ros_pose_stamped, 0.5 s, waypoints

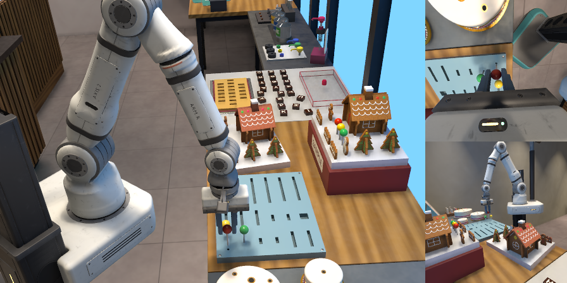R 213 -311 77, 0 0 -100, -65 76 0, 23. Base. Camera -428 -853 874, 63 56 -54, 64 -77 -6
pose: {position: {x: 0.2125, y: -0.3108, z: 0.0769}, orientation: {x: -0.348, y: 0.937, z: -0.002, w: 0.001}}
gripper: {position: 0.0231}
base: {forward: 0.0000, left: 0.0000, turn_left: 0.000}

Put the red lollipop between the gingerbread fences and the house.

pose: {position: {x: 0.2169, y: -0.3082, z: 0.1048}, orientation: {x: -0.348, y: 0.937, z: -0.002, w: 0.001}}
gripper: {position: 0.0177}
